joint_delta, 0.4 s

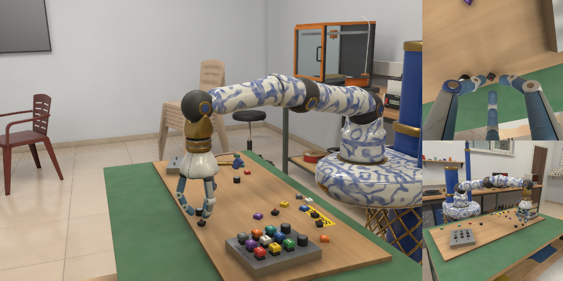R joints -26 70 -27 26 25 86 -27, 675 225 57, 1 0 -100, 74 67 1, 28, tips 0 -22 146, 19 11 146, -19 11 147. Torso joints 495. Base. Camera 892 1092 462, -27 -93 -25, -96 28 -4

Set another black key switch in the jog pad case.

R497500501527500475497501t500500501i500500500m500500500
